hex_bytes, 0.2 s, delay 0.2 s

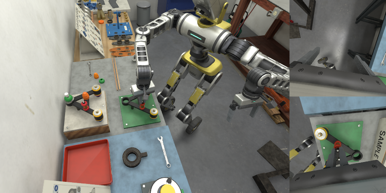R 11 707 544, 0 100 1, -93 0 -36, 11. L 461 628 402, 6 97 -25, -98 0 -22, 110. Base. Camera 836, 3 78 63, 100 -3 0

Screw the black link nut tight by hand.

8018008008067EFD34FF9800800800800800800000800800800
